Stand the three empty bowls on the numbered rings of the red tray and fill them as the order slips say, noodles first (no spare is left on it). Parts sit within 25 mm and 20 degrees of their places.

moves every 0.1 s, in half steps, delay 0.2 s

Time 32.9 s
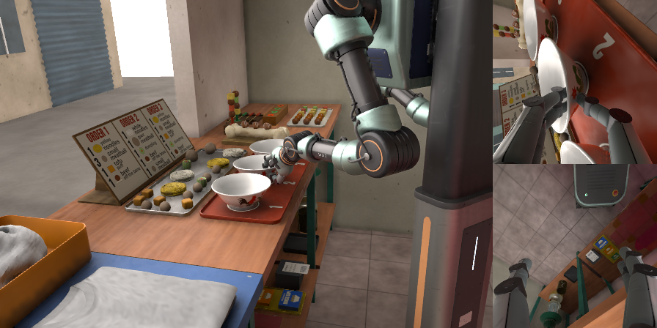C519 R611612620500600500411500454126t500425646i512574647m488574647e644579553 L511617569467559574524581446000t500510645i512493646m488493646e567566457

Lt500502499i500496500m500496500
Lt500503499i500495500m500495500
Lt500509500i500490500m500490500
Lt500509501i500492500m500492500
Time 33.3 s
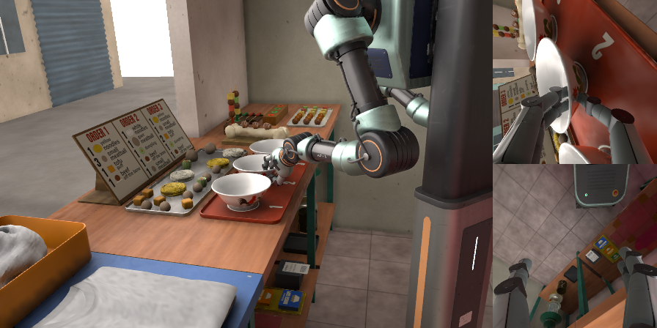C519 R611612620500600500411500454126t500425646i512574647m488574647e644579553 L511617569467559574524581446005t500513645i512491647m488491646e566566457

Lt500505501
Lt500500501
hold
hold
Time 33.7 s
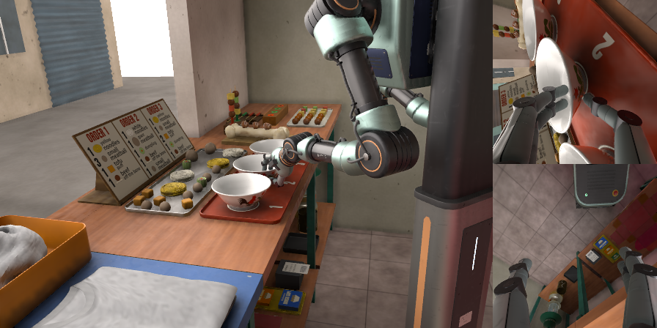C519 R611612620500600500411500454126t500425646i512574647m488574647e644579553 L511617569467559574524581446023t500521645i512481647m488481646e566566457

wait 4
L500500497
hold
hold
hold
L505482491
L510464479
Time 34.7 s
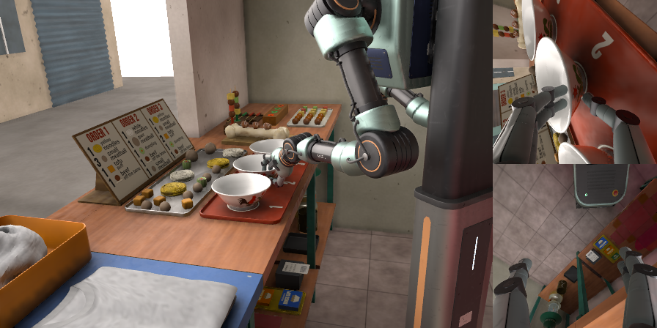C519 R611612620500600500411500454126t500425646i512574647m488574647e644579553 L511617569467559574525581446022t500520646i512481647m488481647e566566457

L515436471497502503500
L510418477493506508500
L484428515483514514500
L456450557472522521500t500504500i500496500m500496500
